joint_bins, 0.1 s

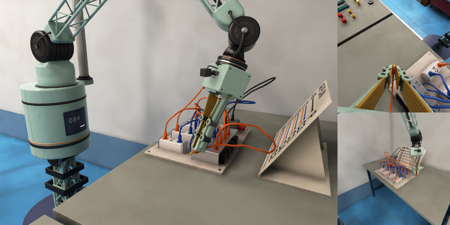R joints 0 51 88 -21 56 -30, 826 -104 911, -23 -29 -93, -70 71 -5, 11. Torso joints 155. Base. Camera 1077 -735 1208, -48 83 -29, 87 50 0

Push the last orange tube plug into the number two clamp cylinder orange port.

131 122 135 138 120 128 1 128 128 128 128
